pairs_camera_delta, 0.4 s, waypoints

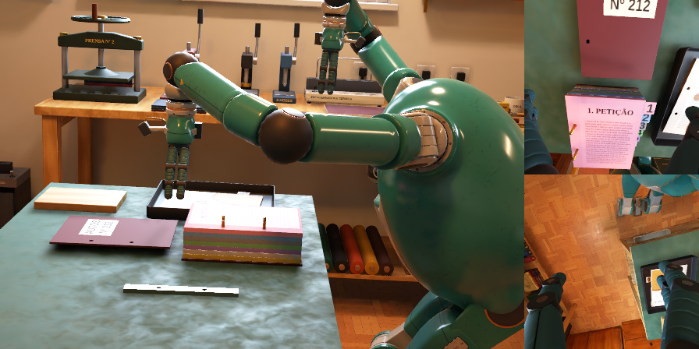R 176 -234 1965, -5 97 25, -21 23 -95, 126, tips 0 -75 146, 12 74 147, -12 74 147. L -168 23 1527, -5 97 26, -1 -26 97, 126, tips 0 102 126, 12 -101 130, -12 -102 129. Base. Camera 538, 5 -97 -25

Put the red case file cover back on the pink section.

R: position x=+0 y=+0 z=+0 | L: position x=-95 y=+9 z=+10 rotation rx=-0.2 ry=-0.2 rz=+0.5 thumb thumb_x=+0 thumb_y=+0 thumb_z=+0 index index_x=+0 index_y=+0 index_z=+0 middle middle_x=+0 middle_y=+0 middle_z=+0 | base forward=+0 left=+0 turn_left=+0.0
